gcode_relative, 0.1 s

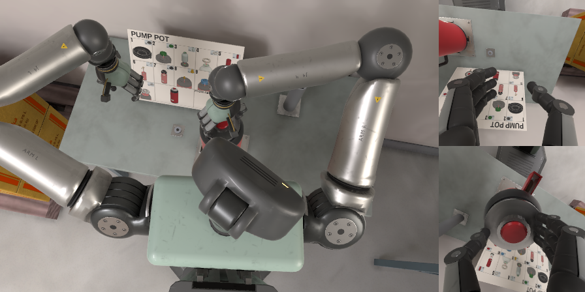R 354 18 338, -1 0 -100, -42 91 1, 79, tips 0 -48 145, 23 49 146, 0 49 146, -23 47 146. L 448 326 334, 2 -1 -100, 14 99 -1, 54, tips 0 37 145, 23 -35 147, 0 -35 147, -23 -35 147. Base. Camera 0 15 1225, 30 1 -95, 5 -100 0

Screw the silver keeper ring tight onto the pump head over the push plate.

T1 G91 G1 X0.2 Y0.5 Z4.7 A0.5 B0.0 C0.3 S61.2
T1 M100 (thumb) 0.0 12.2 -1.1
T1 M100 (index) 0.0 -7.6 -0.2
T1 M100 (middle) 0.0 -7.1 -0.2
T1 M100 (ring) 0.0 -8.0 -0.2
T2 G91 G1 X0.4 Y0.3 Z-0.3
